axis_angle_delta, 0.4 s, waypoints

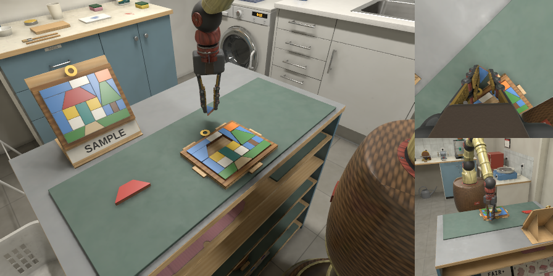R 643 -69 77, 1 0 -100, -77 -64 0, 23. Camera 205 543 545, 46 -62 -63, -82 -57 -4

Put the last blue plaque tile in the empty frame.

position: -4.4 3.3 0.0; rotation: 0.00 0.00 1.00 33.7; gripper: 2.0
